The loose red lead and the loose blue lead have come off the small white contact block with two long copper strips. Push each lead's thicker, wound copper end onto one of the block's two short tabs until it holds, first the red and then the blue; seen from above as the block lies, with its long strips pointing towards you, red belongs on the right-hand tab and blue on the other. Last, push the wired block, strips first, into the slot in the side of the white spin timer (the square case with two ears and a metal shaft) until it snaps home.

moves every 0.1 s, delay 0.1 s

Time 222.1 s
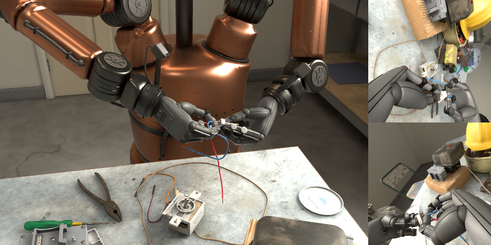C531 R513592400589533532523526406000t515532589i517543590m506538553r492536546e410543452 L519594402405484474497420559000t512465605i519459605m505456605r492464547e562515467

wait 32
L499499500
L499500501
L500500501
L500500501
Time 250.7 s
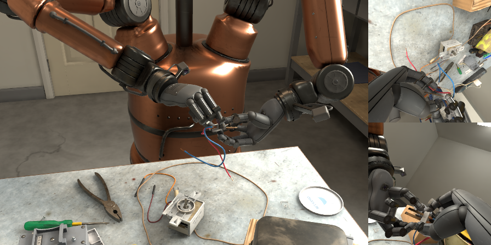C531 R513593399562572468536438431011t512523604i513555605m506537558r492534552e410540453 L518594401406479474524403490022t513478604i520442606m505444604r492465551e559521462

Lm500503501
Li500502500m500505501r500500501
Lm500505500
hold
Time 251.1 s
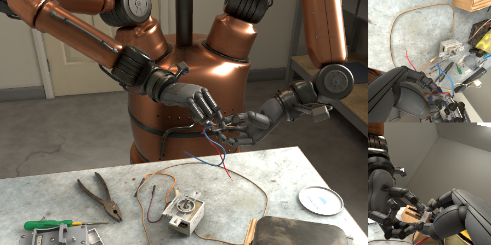C531 R513592399562572468536438431010t513523604i513555605m506537558r492534552e410540453 L518594401406479474524403490021t513477604i520445606m505443606r492466555e559521462

hold
R494498498 L506501503m500502500
R487497496500501500500 L513502505
R481497496501504502500 L518504505498501499500m500501500
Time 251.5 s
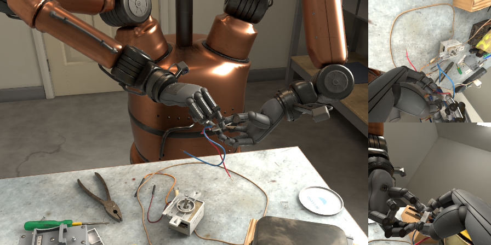C531 R511592399562572467536438431010t513523604i513556605m506537558r492534552e409540454 L520595401406479474524403490020t513477604i520445606m505445605r492466555e560522462

R478498497503507505500 L519504504495503497500
R478500498505510507500 L513503499491505495500
R480501499506513509500 L503501495488507493500e495502498
R481502500507514510500 L498501493486508492500e492502497
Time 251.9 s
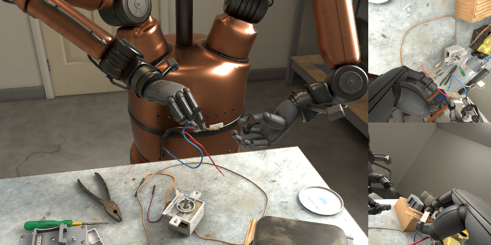C531 R503592397554577465533443425010t513523604i513556605m506537558r492534552e409531458 L526596402404481479520402497019t513477604i520445606m505445605r492466555e563522462

R480502500507514510500 L497500492486508492500
R480502501507514510500 L498501492486508492500
R480502500507514510500 L498501493486508491500
R481502500506513510500 L498500493485508492500
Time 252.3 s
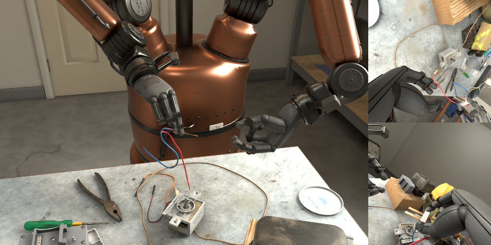C531 R493593397532588464522457413010t513523604i513556605m506537558r492534552e420513464 L525597399400492496507402518019t513477604i520445606m505445605r492466555e559523461

R481502500506513511500i501495499m500500499r500500499 L498500493485508492500
R481502500507514511500 L498500492486507492500
R481502500507514510500 L498500493486507492500
R480502500507514510500i500496499 L498500493486508492500
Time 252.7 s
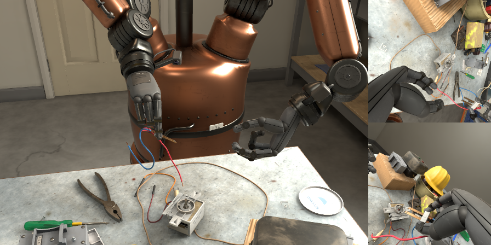C531 R484594397512594469509468406010t513523604i513555605m506537557r492534551e428506466 L524598396400505508499408538019t513477604i520445606m505445605r492466555e558523460

R480503499506514510500 L497500493486508492500
R480503499506514510500 L497500493486508492500
R480503499507514510500 L497500493486508492500
R481502499507514510500 L497499493486508492500
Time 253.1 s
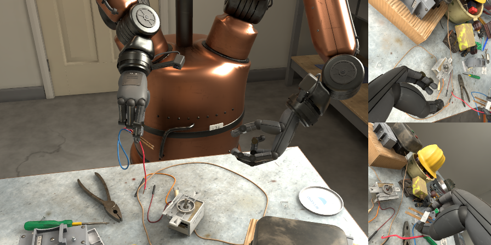C531 R475596397494597476496476403010t513523604i512555605m506537557r492534551e432504466 L523598394403518517494417555019t513477604i520445606m505445605r492466555e557523460

R481503499507514510500 L497500493486508492500
R482505499507514510500 L498500493485508492500e494497501
R485507498506513509500 L497500494485508492500
R493514495505511507500 L497500494486508492500
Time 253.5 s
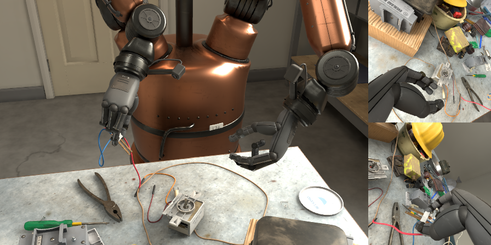C531 R466598397475596491476485404010t513523604i512555605m506537557r492534551e438506461 L522599391409535523493433574019t513477604i520445606m505445605r492466555e554522461

R502522492504508505500e510522474 L497500494486507492500
R511527491503505503500 L497500493486507492500
R515529490 L497499494486508492500
R517528490500502498500 L497499494486508492500
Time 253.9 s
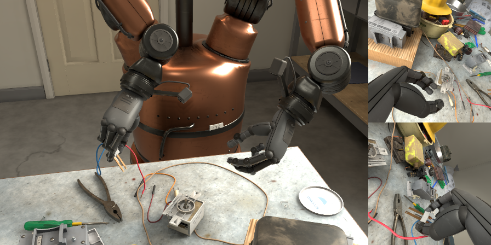C531 R466606395468595499467488406010t513523604i512555605m506537557r492534551e441514453 L521600388416549524495449586019t513477604i520445606m505445605r492466555e554521461

R517525491500503495500 L497500494486508492500
R512517493500504490500 L497501495486508492500
R507509495500505486500 L497500495485508492500
R504505497499506483500 L497500495485508492500
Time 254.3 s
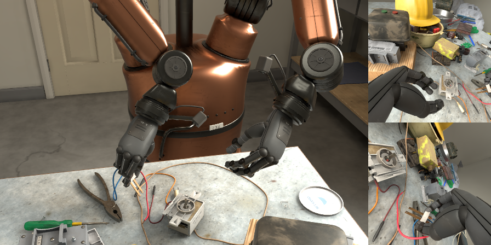C531 R473617390478598501461492408010t513523604i512555605m506537557r492534551e444522446 L520600385427565521502471596019t513477604i520445606m505445605r492466555e554520462

R504505497499507483500 L497500495486508492500
R504505497500507483500t500503499 L497500494486508492500
R504505497500507483500e483506502 L497500494486508492500
R503505497500506483500 L497500495486507492500
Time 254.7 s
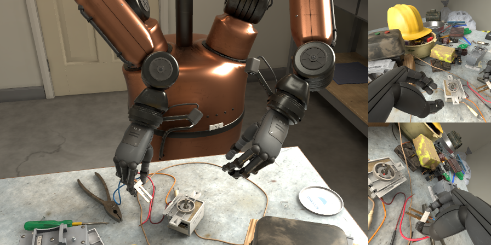C531 R476619389500600502452501412010t513523604i512555605m506537557r492534551e440523447 L520601383437576515510489599019t513477604i520445606m505445605r492466555e555520462

R503506497500506483500 L497501495486508492500
R503505498500505483500 L496504494486508492500e506503498
R502505498500503482500 L495509493485508492500e507508496
R502505498500502482500 L492516492485508492500e511515493
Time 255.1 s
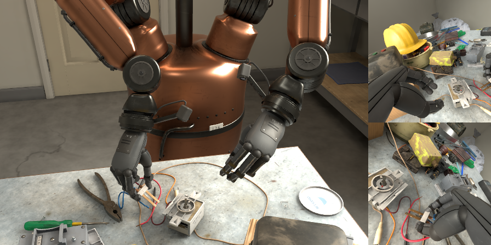C531 R478622388528596500447516417011t513523604i513555605m506537557r492534551e430526448 L518603379449586503523510597019t513477604i520445606m505445605r492466555e559522461

R501505498501502482500 L492522490486508492500e515523490
R502504498501502482500 L491524489486508492500e516528489
R501505498501502482500 L491525489487507492500
R501505498501502484500 L492522491488506493500
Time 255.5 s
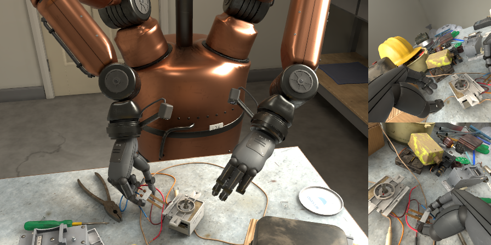C531 R480624387553585500450531419011t513523604i513555605m506537557r492534551e422530450 L515612375459591490536526590019t513477604i520445606m505445605r492466555e565533457

R501503498501502486500 L494518492490506495500
R501503499500501489500 L495515494492505496500
R501502500500501492500 L495510496494503497500
L498505498497502498500
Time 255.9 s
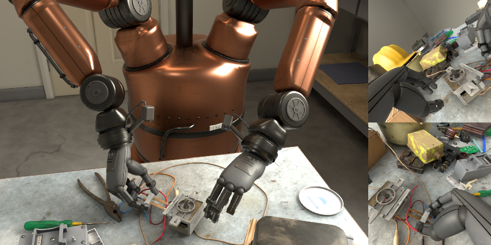C531 R481625386568573499455540420011t513523604i513555605m506537557r492534551e417535450 L512620371465592481544534583019t513477604i520445606m505445605r492466555e568542454

R500500500500500498500
L501500500
R500500500500500500500
hold
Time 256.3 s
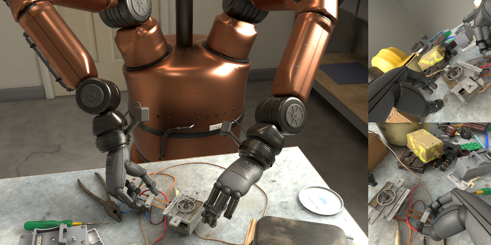C531 R481625386570571499456542420011t513523604i513555605m506537557r492534551e417535451 L512621371466592480546535582019t513477604i520445606m505445605r492466555e567542454

R500498501
R496494502497501501500
R493488504494502502500
R489481507491503502500
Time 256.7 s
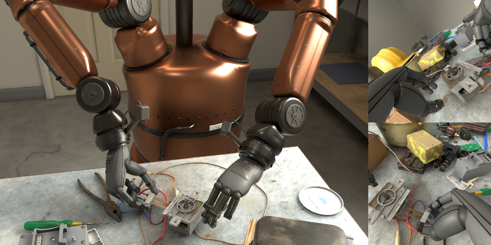C531 R480624386569572496455539420011t513523604i513555605m506537557r492534551e415534452 L512621371466592480546535582019t513477604i520445606m505445605r492466555e567542454

R485475509488503502500e475498521
R481471511485503501500e469501527
R478470513483503499500
R477470514483503498500t500505499i501495499
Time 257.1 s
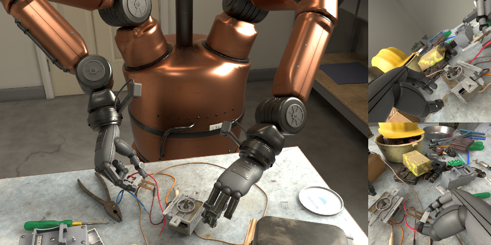C531 R473613390567571479451522416011t513523604i513555605m506537557r492534551e402534464 L512621371466592480546535582019t513477604i520445606m505445605r492466555e567542454

R477469515483502498500t500506499i501494499
R478470515483502498500t500507499i501493499m500500499r500501499
R478472514483502498500t500508499i501492498m500500498r500501498
R480474512484502498500e477515534
